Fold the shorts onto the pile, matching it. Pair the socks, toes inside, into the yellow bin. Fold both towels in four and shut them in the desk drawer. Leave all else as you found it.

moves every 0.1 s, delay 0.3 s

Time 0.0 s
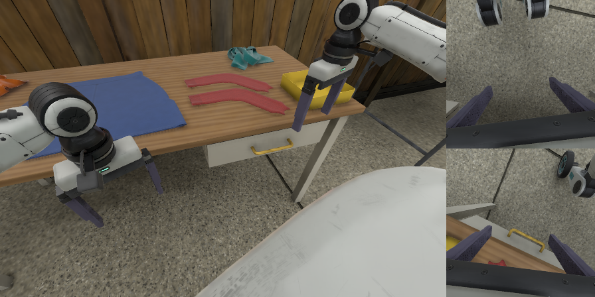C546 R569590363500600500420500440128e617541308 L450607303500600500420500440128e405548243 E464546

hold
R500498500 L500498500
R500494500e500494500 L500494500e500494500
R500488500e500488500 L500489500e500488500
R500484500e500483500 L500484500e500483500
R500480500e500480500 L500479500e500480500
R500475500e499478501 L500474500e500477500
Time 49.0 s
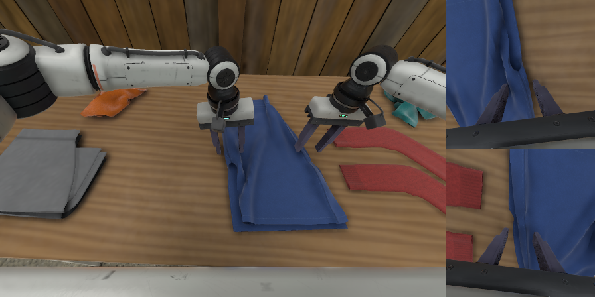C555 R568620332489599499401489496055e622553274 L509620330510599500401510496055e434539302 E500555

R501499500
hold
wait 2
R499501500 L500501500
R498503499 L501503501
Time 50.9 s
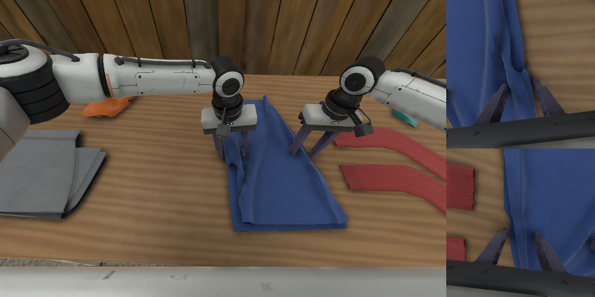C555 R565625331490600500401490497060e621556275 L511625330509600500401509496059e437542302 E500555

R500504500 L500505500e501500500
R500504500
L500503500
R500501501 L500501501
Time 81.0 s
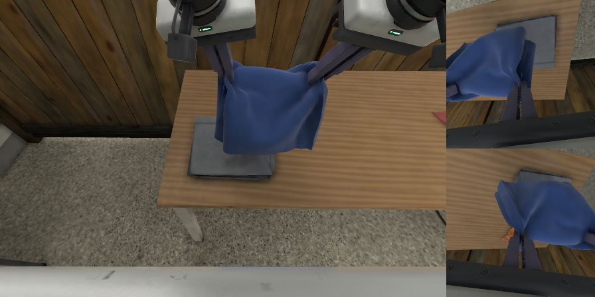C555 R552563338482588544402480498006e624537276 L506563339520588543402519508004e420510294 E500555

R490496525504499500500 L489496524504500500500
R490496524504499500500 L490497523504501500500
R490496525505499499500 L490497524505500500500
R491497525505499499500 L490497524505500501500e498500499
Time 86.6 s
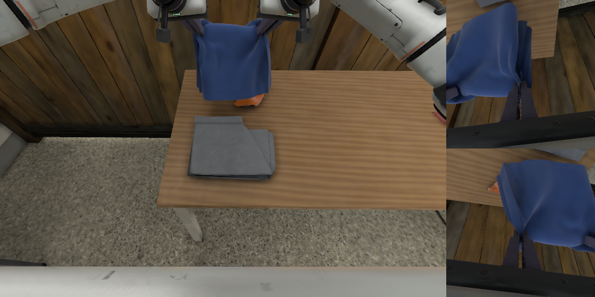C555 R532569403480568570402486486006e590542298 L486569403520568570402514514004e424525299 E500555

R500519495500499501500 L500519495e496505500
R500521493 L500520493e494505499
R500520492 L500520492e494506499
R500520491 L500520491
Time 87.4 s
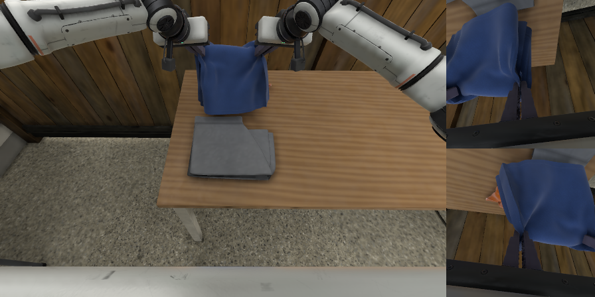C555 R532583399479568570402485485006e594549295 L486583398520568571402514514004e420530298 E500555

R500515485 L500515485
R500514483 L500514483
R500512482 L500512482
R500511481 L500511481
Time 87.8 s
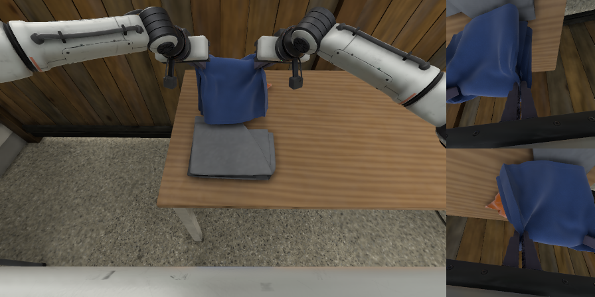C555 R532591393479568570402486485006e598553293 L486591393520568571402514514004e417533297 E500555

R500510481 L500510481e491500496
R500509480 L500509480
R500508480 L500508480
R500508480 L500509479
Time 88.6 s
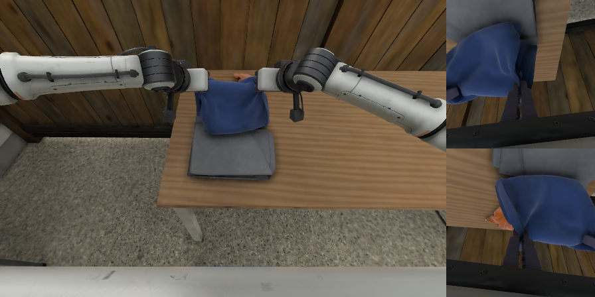C555 R532600377479568570402486485006e607560286 L486600377520568571402514514004e409538294 E500555

R500510481e507502493 L500510481e496503498
R500511481499500500500 L500511481e495503497
R501511481 L500511481e496506497
R500512481499500500500 L500512481499500500500e496507497
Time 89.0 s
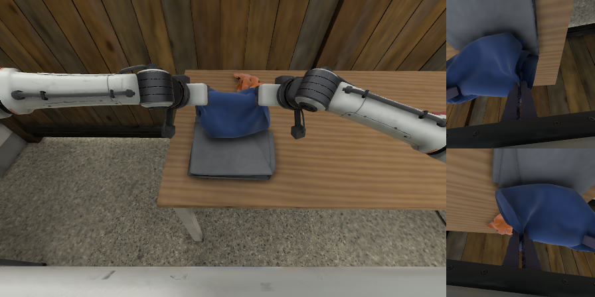C555 R532604367479568570402486485006e611563282 L487604367520569570402514514004e406541292 E500555

R500511482 L500512482e496507497
R500512482499500500500 L500512482e497508497
R500512482 L500511482e499507498
R500509486 L500510485
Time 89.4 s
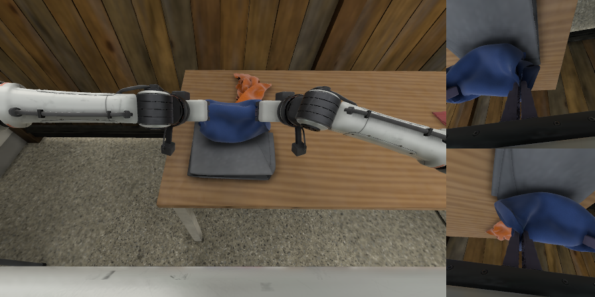C555 R533610359479569569402485485006e614564278 L487609358520569569402514514004e404543291 E500555

R500507490 L500507490499500500500
R500503495 L500503495
R500501498
hold
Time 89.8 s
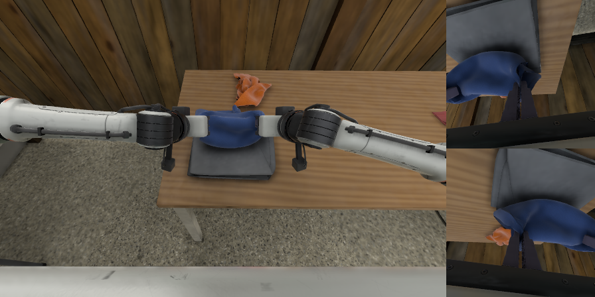C555 R533614352479569569402485485006e615567275 L487614351520569569402514514004e403546289 E500555

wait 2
R500502496 L500502496
R500506491499500500500 L499506491
R500509486 L498510486
R500511483499500499500 L499511483499500500500
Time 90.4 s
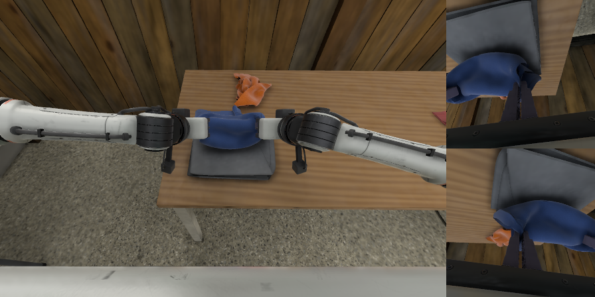C555 R533615351479569569402485485006e616567274 L487615351520570569402514513004e403547289 E500555

R500513481 L499513482
R501513481498501499500 L499514481499500500500
R501514481 L499514482499500500500e499506498
R501514482499500500500 L499513482499500501500
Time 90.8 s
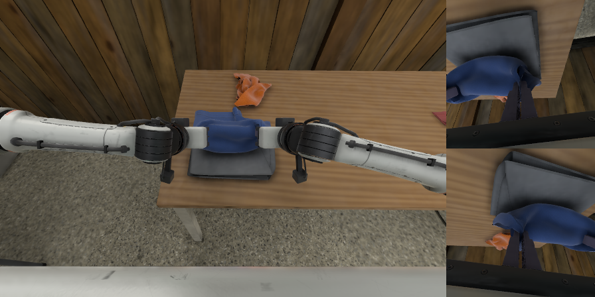C555 R533619345479570568402485485006e617569272 L486619345520570568402515513004e402550288 E500555

R501514482498500500500 L499513482498500501500
R501514483 L499514482498500500500
R500514483498500500500 L499515483498500500500
R501514483e502503494 L499515483
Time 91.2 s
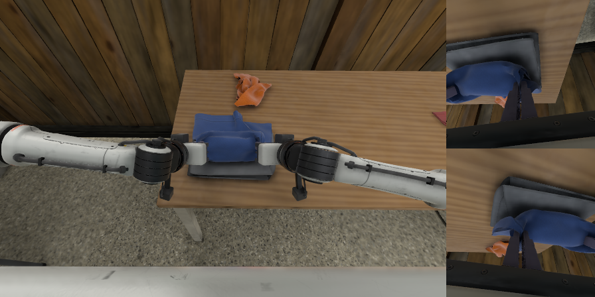C555 R533625337480572567402486486006e618572268 L486625337519571567402514513004e402553287 E500555

R501512486e502502496 L500512486
R501509490499500499500 L500508490499500500500
R501504495 L499504495
R500501498 L499501499
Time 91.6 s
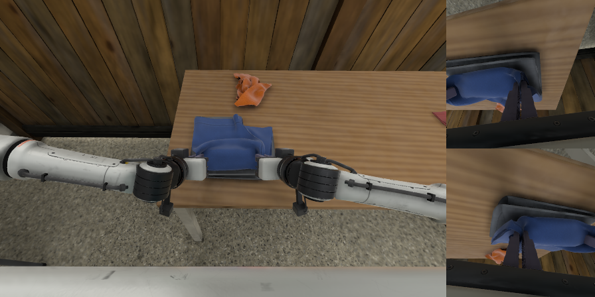C555 R533631330480573565402485486006e619574265 L486631330519573566402515512004e401558285 E500555

hold
hold
R501501500495501500500 L499500500495500501500
R502501501490501500500 L499501501490500501500
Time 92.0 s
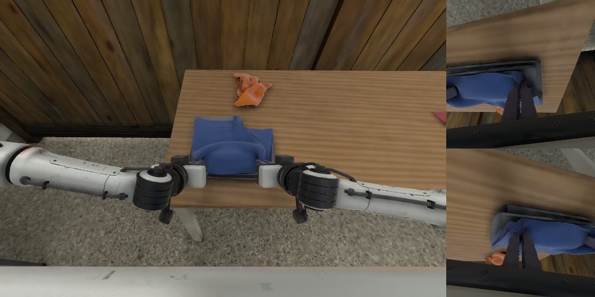C555 R533633327480574564402485486006e619575264 L486633327520573565402515512004e401560285 E500555

R502500502489500500500 L499501501489500500500e500484505
R501501501489500500500 L499500500489500500500
R501501500488500500500 L499500500488500500500
R502500500488500499500 L499500500488501500500
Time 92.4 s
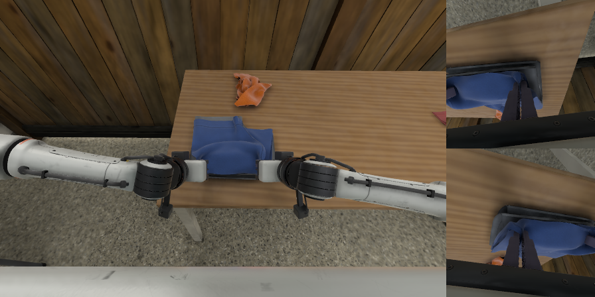C555 R533633327480579558402484488006e619574266 L486634327519579558402516511004e401557286 E500555

R501500501489500499500 L499500500489501501500
R501500501489500500500 L498500500489500501500
R502500500489501500500 L499500500489500500500
R503500500490501499514 L498499500489500501516
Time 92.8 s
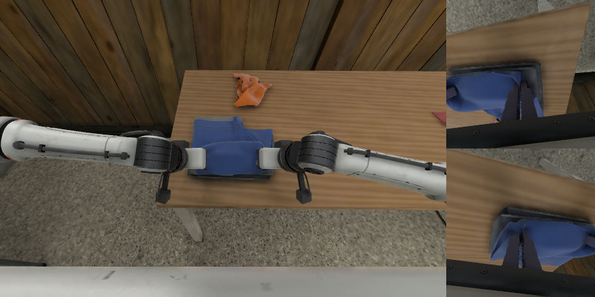C555 R533634328480588543402482491006e617570271 L486634328520588544402518509004e401552287 E500555

R506500500493501497500 L494499500493499503500
R511500500497502494521 L490500500498498505524
R512500500500502494500 L488501499500498506500
R508499500500501496508 L490500499500499504531
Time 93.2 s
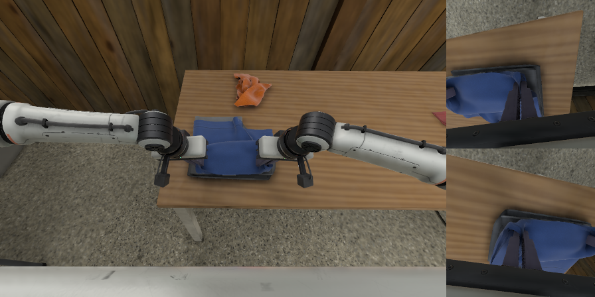C555 R534634328480593530402481494007e615568274 L485633328519594530402518506004e403548289 E500555

R508500500500501497500 L492500500500499503500
R508500501500501497500 L492500500500499503500e502494502
R509500500500501497500 L492500500500499504500e501494502
R509500500500500497500 L491499500
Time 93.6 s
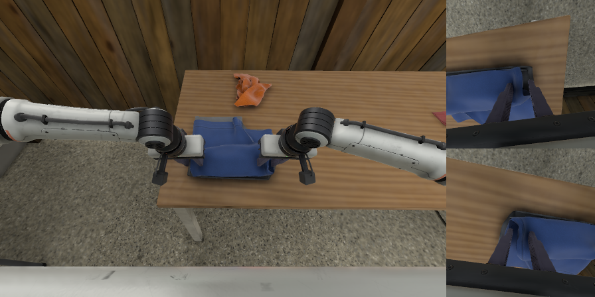C555 R538634328488595529401488497035e614567276 L481634328512595530401512503035e403547290 E500555

R510500500500500497500 L490500500499499502500
R510500500500501497500 L490500500500499503500
R510501500500501498500 L491500500500500503500
R510501500500501498500 L490500500500500503500
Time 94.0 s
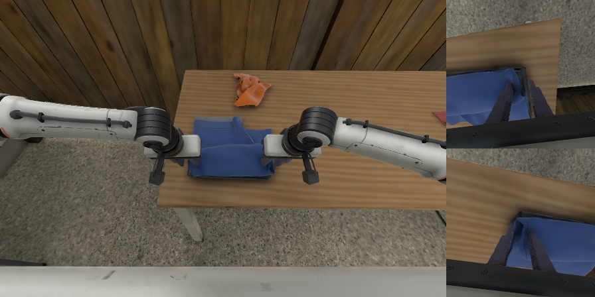C555 R542633328492595529400492497035e615566276 L477633327508595530400508502035e403545290 E500555

R510500500500501497500 L490500501500499503500
R510500500500501497500 L491500501500499502500
R510500500500501498500 L490500501500499502500
R510499499500501498500 L490499500500499503503
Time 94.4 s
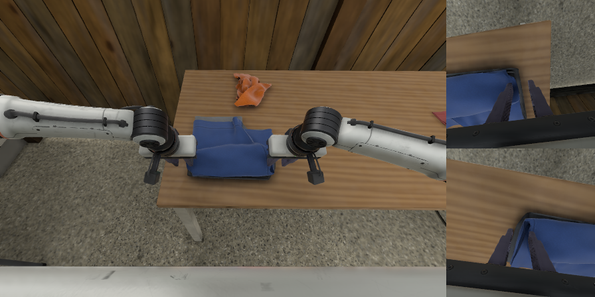C555 R547634328496596529400496499035e617566275 L472633327504596529400503501035e402544289 E500555

R510491499e506490499 L490491499
R512481499500500499505 L489481498500500500506
R517470498 L482471498500500500500
R523464498499500500508 L475465499499500500508e477478483
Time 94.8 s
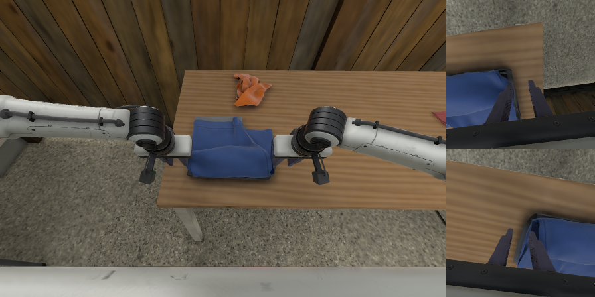C555 R551633328499596529400499500035e618565274 L469633328500596529400500500035e401544288 E500555

R528464499 L471464499
R530466500498500500509 L468466499
R531469500 L465468500498500501500
R531471501 L462471501498500501504
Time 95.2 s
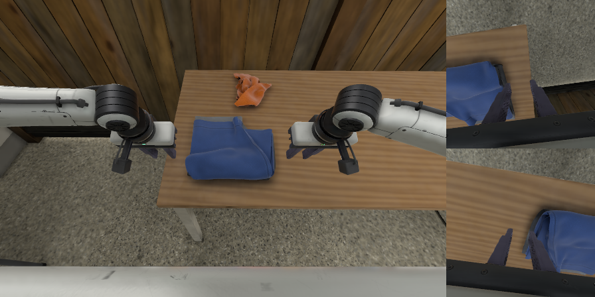C555 R560619327500596529400500500044e624557270 L459619327500596529400500500043e393537283 E500555

R532473501498500500500 L461473501498499500500
R533475501498500500504 L459476501498499500500
R534479502 L457479503e484494471
R533483503499500499500 L458482503499500501503
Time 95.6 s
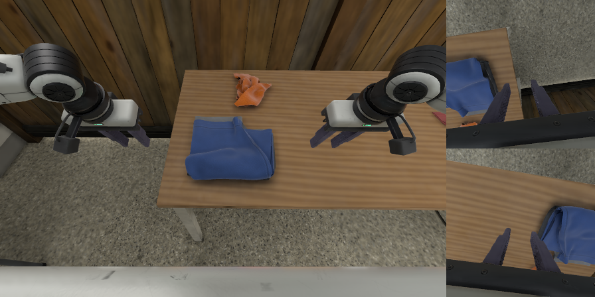C555 R574605327500596527400500500045e631549262 L443605327500596527400500500047e381531270 E500555

R527487503498500499500 L466487502498500501500
R520492502 L475492502
R511497501 L486497501
R503499500
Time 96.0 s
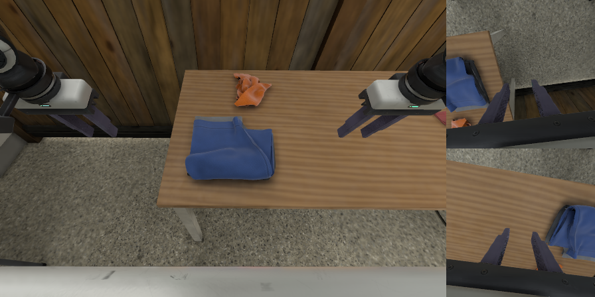C555 R589596328500597525400500500049e636544255 L425596328500597526400500500050e374529257 E500555

hold
hold
hold
L509500507501500500503
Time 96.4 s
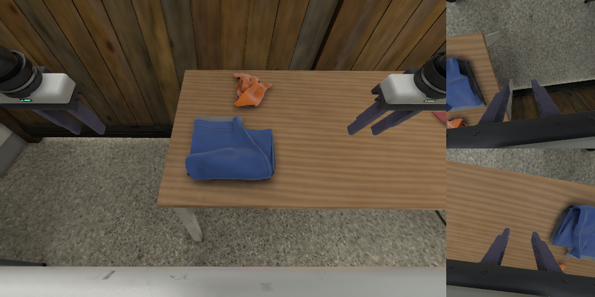C555 R593595329500597524400500500049e637542253 L420595328500597525400500500050e372529253 E500555

L519500514501500500509
L529501521501500500500
L537503527502500500506
L540505529503500500500e525493537
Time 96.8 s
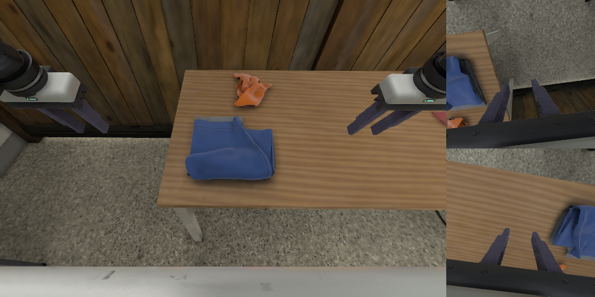C555 R593595329500597524400500500049e637542253 L423595330500597525400500500053e373529255 E500555

L540506528503500500507
L540507527503500500500
L541510527504500499507
L540512527504500499500
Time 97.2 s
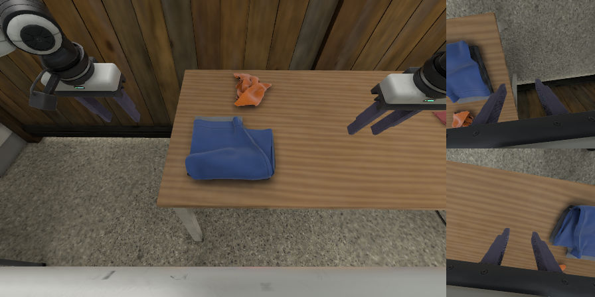C555 R592595328500597524400500500049e637542253 L439596342499596528400499500072e382526270 E500555

L540514526503500500508
L539516525504500500500e535507525
L539517524504501499508e534507521
L538519522504501499500
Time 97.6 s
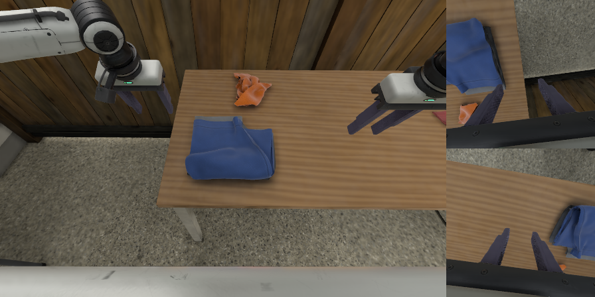C555 R592595329500597524400500500049e637542253 L457601354500595532400500499087e396527285 E500555

L538523521504500500505
L537525520504500500500
L535528517
L530534514
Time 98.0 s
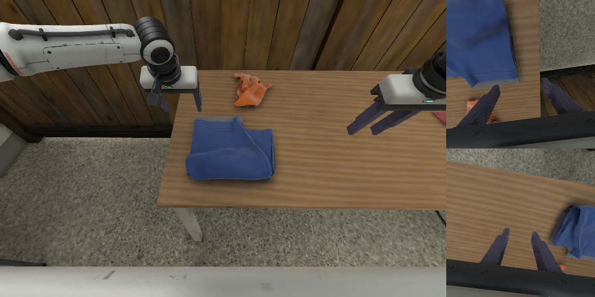C555 R592595328500597524400500500049e637542253 L474610364500593536400500500100e412531295 E500555

L525538511e532521504
L518533508
L512523505
R500500500 L505512502
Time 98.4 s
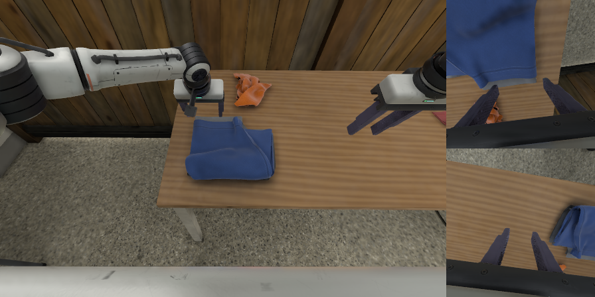C555 R592595329500597524400500500049e637542253 L489624371500593538400500500100e430541301 E500555

L501504501501500500500
hold
hold
hold
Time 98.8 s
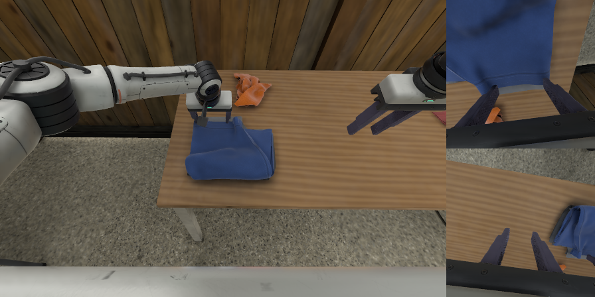C555 R592595329500597524400500500049e637542253 L494632373500592538400500500100e439547301 E500555

L499501500
L499503500
L500505500
L500505500
L500505500
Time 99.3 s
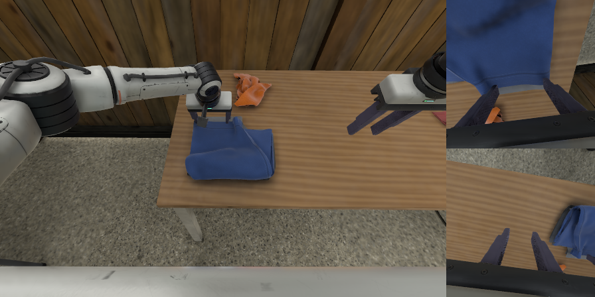C555 R592595329500597524400500500049e637542253 L494633373500592539400500500100e438547301 E500555

L500504500
L500504500
L500505500
L500505500
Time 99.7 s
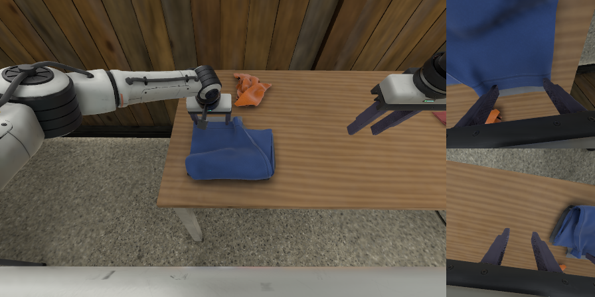C555 R593595329500597524400500500049e637542253 L494635373500592539400500500100e439548301 E500555

L500504500
L500504500
L500505500
L500505500
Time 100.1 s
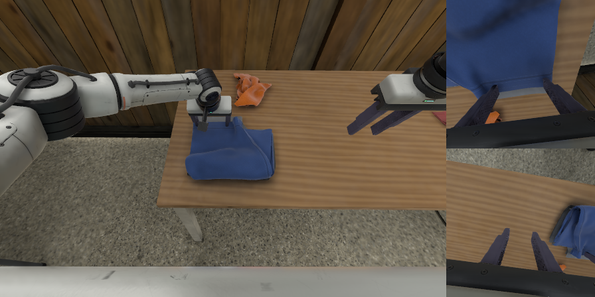C555 R593595329500597524400500500049e637542253 L494637373500592539400500500100e439550301 E500555

L500505500
L500506500
L499506500
L500500500
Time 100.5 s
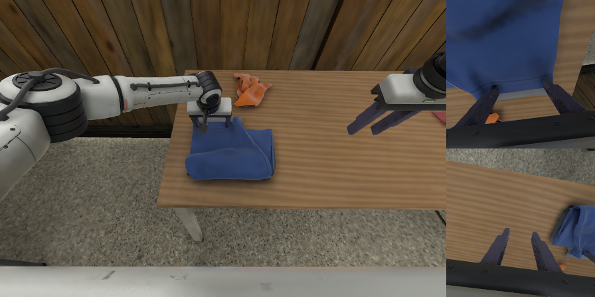C555 R593595329500597524400500500049e637542253 L494638373500592539400500500100e440551301 E500555

hold
hold
hold
hold
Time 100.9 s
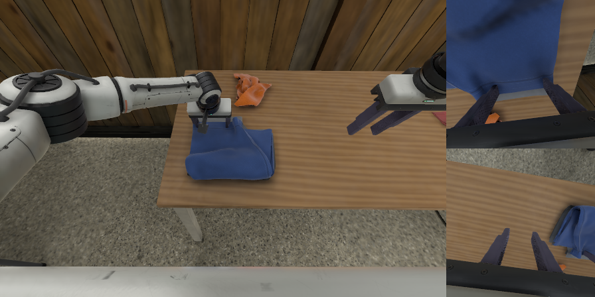C555 R592595329500597524400500500049e637543253 L494638373500592539400500500100e440551301 E500555

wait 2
L499501502
L499501504
L500502505
L500502505
L500501506
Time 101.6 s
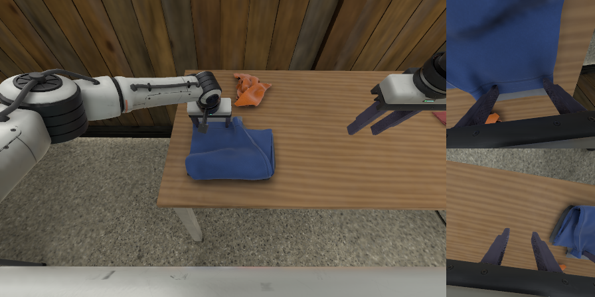C555 R592595329500597524400500500049e637542253 L493638373500592539400500500100e440551301 E500555

L500501506
L500501506
L500501506501499500500
L500501506
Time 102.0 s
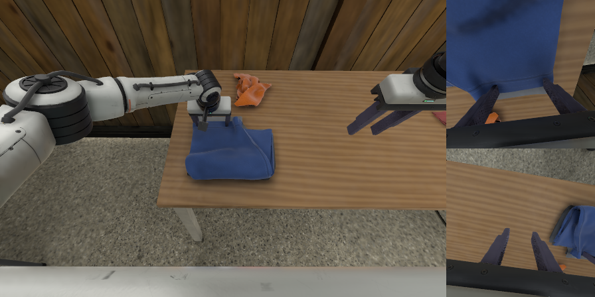C555 R592595329500597524400500500049e637542253 L493639375500592539400500500100e442552301 E500555

L500501506
L500501505
L499501505500500500500
L499501506
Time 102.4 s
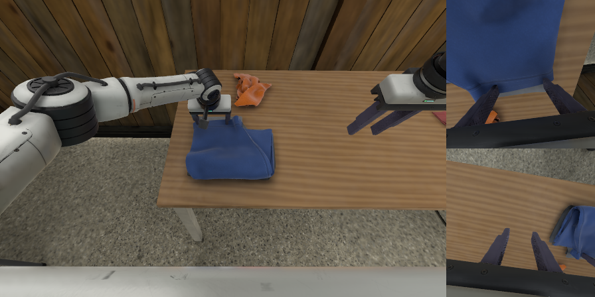C555 R592595329500597524400500500049e637542253 L493639378500592539400500499100e444553300 E500555

L500502506
L500502505
L500501505
hold
